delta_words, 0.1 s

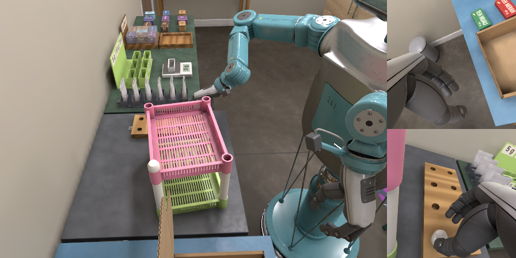R 16 663 790, -15 95 -26, -88 0 48, 39, tips 15 20 124, 21 73 125, 4 74 126. L 245 484 272, -25 93 28, -32 -35 88, 28, tips 15 -26 124, 22 -68 125, 4 -69 125. Base. Camera 742, -1 68 74, 100 1 0

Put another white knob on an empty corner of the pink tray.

R down 31 tipaway 0 open 1t500500500i500500500m500500500 L right 0t500499500i500499500m500500500 B500500500
